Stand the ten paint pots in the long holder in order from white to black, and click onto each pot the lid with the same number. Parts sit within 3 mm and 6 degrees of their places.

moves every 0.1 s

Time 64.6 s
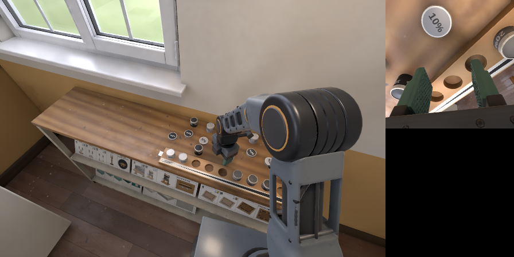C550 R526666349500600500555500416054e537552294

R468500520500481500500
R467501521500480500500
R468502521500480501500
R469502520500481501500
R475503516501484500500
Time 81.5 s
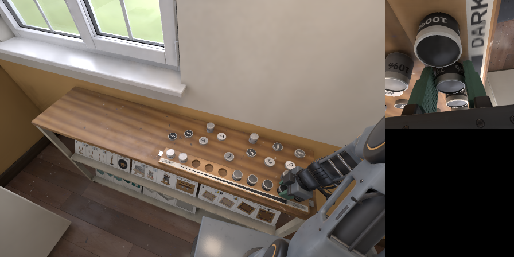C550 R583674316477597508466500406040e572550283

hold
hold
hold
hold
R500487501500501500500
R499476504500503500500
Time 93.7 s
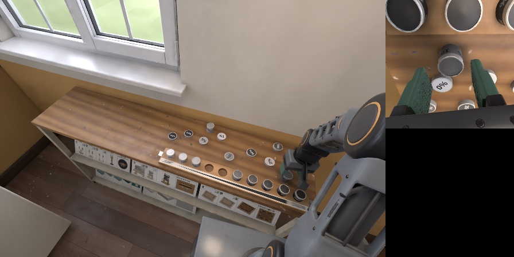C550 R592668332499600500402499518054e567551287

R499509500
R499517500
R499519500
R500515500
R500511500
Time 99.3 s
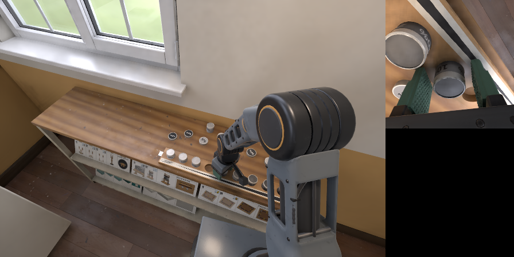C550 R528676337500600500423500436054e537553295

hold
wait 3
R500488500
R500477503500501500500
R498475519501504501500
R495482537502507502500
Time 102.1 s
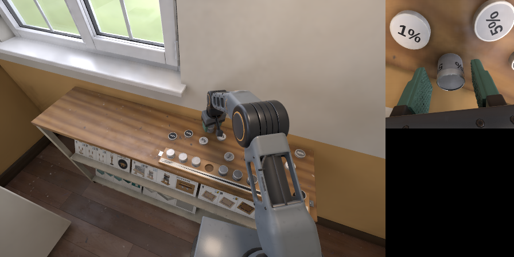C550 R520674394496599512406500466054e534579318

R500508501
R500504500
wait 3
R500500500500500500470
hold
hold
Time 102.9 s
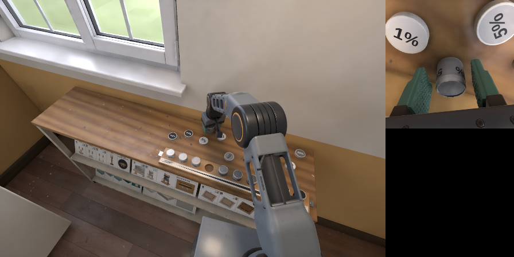C550 R520676394496599512406500466054e534581318

hold
hold
hold
hold
hold
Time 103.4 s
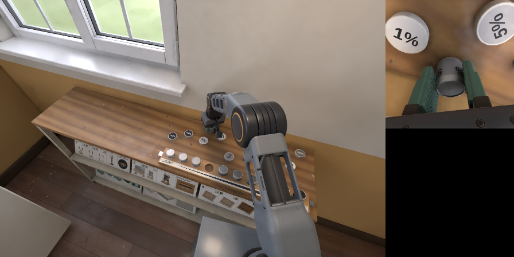C550 R520676394496599512406500466035e534581318

R500494499500499500500
R500482498500496500500
R499471491500492500500
R499466480500488500500
R498469468500485500500
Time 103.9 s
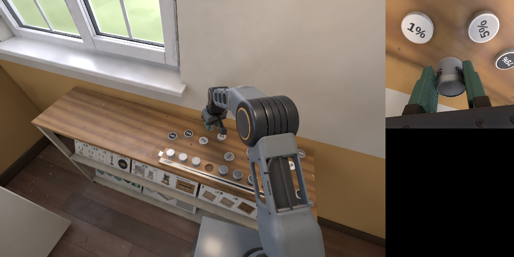C550 R519664389494599512411500454035e535572313

R497478459499484500500
R496487453499484500500
R496493451499483500500
R496497450500483500500
R497500450500484500500
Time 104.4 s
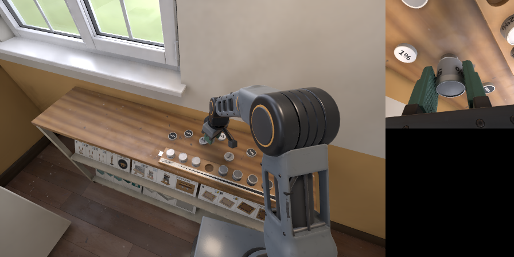C550 R517659364491599510429501430035e536556298

R497500450499484500500
R496500450499484500500
R497503456499485500500
R498505465499488500500
R498505477499492500500
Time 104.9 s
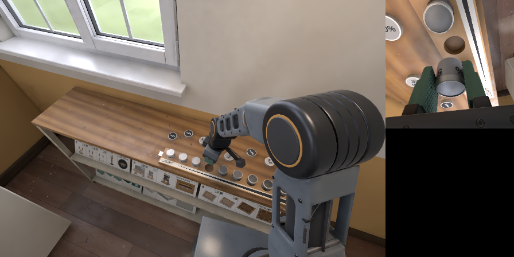C550 R516661342489599506448500414035e536547286

R499502490
R500500498500499500500
hold
hold
R500511500
R500521500
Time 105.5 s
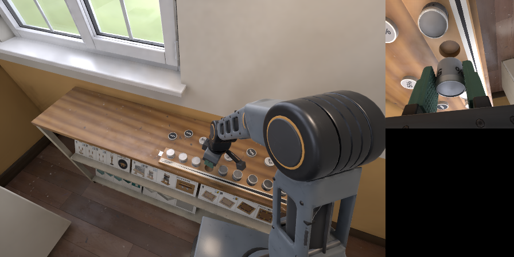C550 R516662341489599506450500413035e536547286

R500523500
R500518500
R500513500
R500510500
R500507500
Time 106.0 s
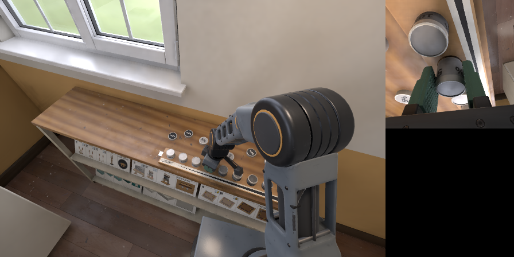C550 R516671341489599506450500413035e534551292

R500508500
R500508500
R500507500
hold
hold
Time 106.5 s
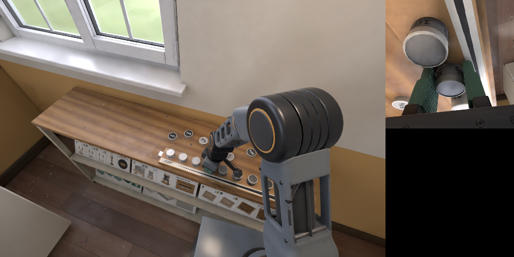C550 R516675341489599506450500414035e533553295

R500501500500500500519
hold
hold
hold
hold
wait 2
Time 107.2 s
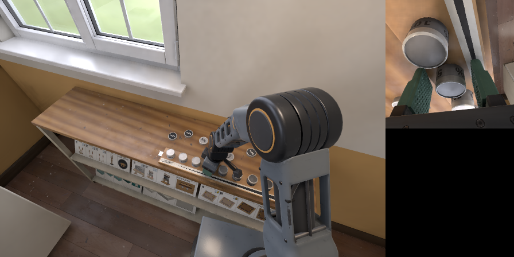C550 R516675341489599506450500414054e533553295

hold
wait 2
R500488501500500500504
R502477504
R508478519499498499500
R514489536498496497500
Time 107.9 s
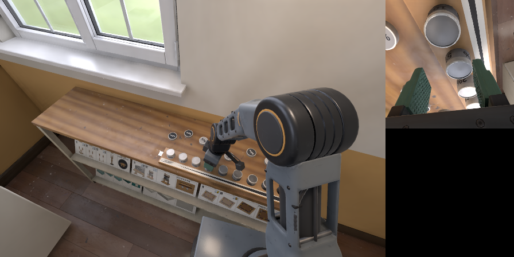C550 R518668346490599505452500413058e535551292

R517498546498495496500
R518502546499495496500
R517504546499495497500
R518506547499495497500
R518507547499495496500
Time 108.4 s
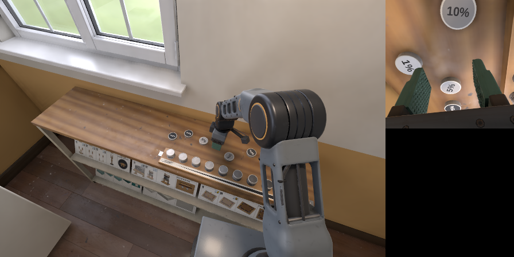C550 R527669370496600501460500408058e538562305

R517507544499495496500
R514509537499495497500
R510509527
R505506514500498499500
hold
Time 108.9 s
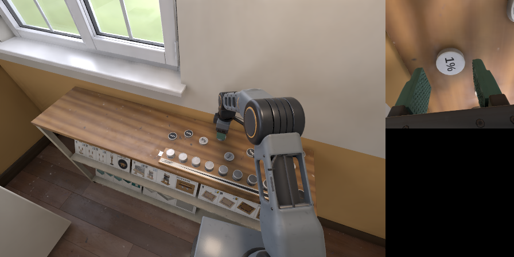C550 R532673385500600499466499406058e539575316

R500500500
hold
R500501500
R499507499
R499514499
R500516500
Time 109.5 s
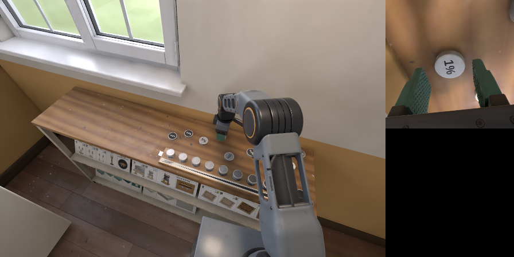C550 R532676385500600500466500406058e539576317

R500514500
R500511500
R500508500
R500504500
hold
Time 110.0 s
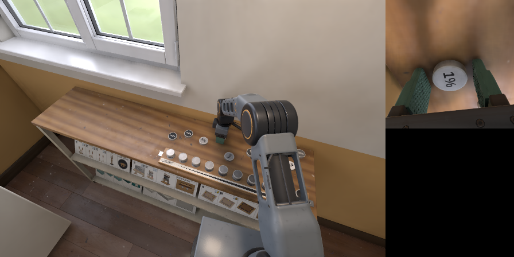C550 R532681385500600500466500406058e539579318

hold
R500500500500500500472
hold
hold
hold
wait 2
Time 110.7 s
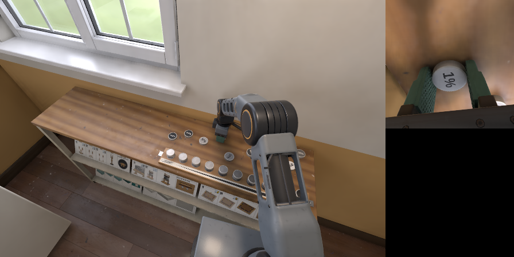C550 R532681385500600500466500406042e539579318

R500498500
R499487499
R497474498
R489463492
R480461485
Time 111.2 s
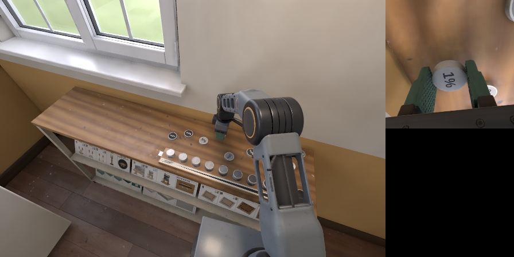C550 R530672383500600500466500406041e538573314

R469468478
R462478474500500500500
R458487471
R457493471
R456498470
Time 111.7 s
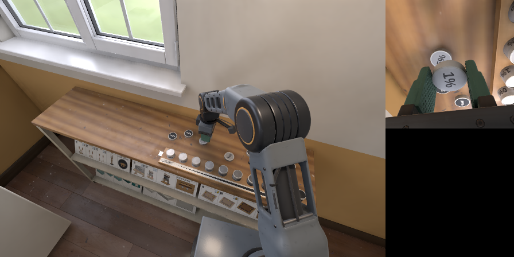C550 R511661370500600501466501406041e530561304

R456500470
R456501470
R457501471
R464503475
R474505482
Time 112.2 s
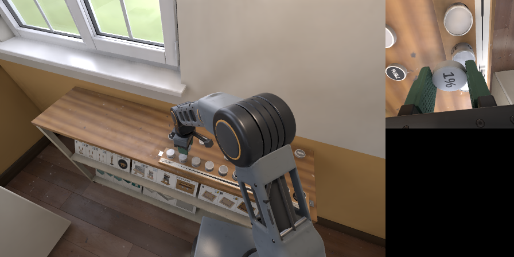C550 R489661355500600500466500406041e521559297

R486504491
hold
hold
hold
hold
R503506498
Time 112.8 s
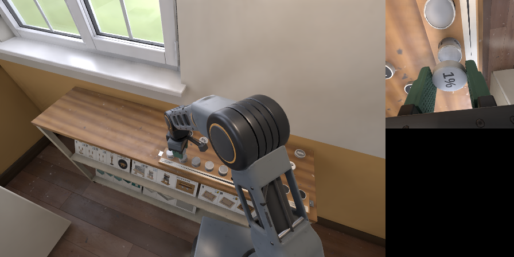C550 R486663352500600500466500406041e519559296

R506512496
R505515497
R502513499
R500511500
R500508500
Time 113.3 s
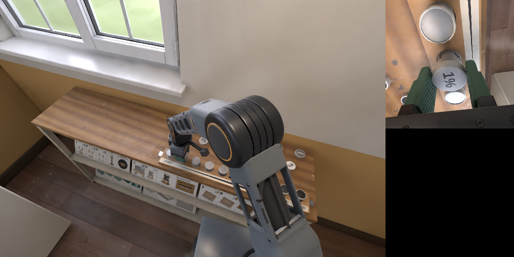C550 R487669351500600500466500406041e518561298

R500507500
R500506500
R500506500
R500505500
R500504500
hold
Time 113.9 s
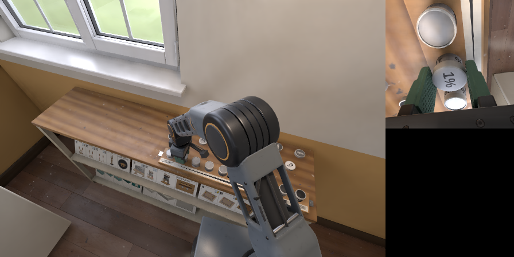C550 R487672351500600500466500406041e517562299

hold
R500500500
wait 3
R500500500500500500517
hold
hold
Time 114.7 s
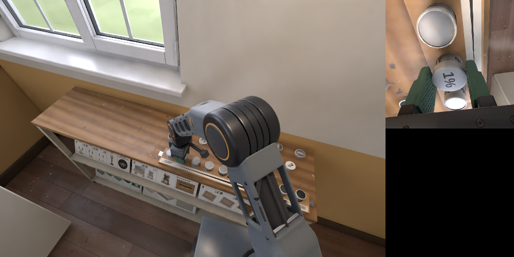C550 R487671351500600500466500406043e517562299

hold
hold
hold
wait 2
R501490503
R502482509
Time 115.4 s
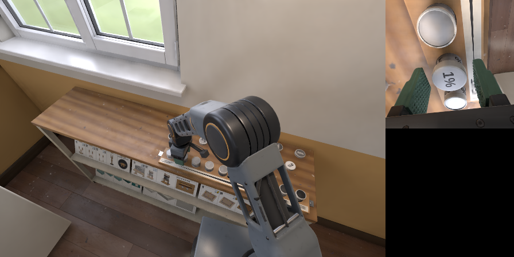C550 R487670352500600500466500406058e518562299

R504483525
R506491540
R507501549
R508507550
R508511550
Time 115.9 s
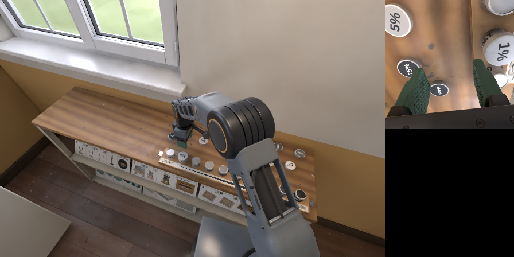C550 R490667371500600500466500406058e520570307

R507513548
R506514539
R505513528
R502508514
R500503505
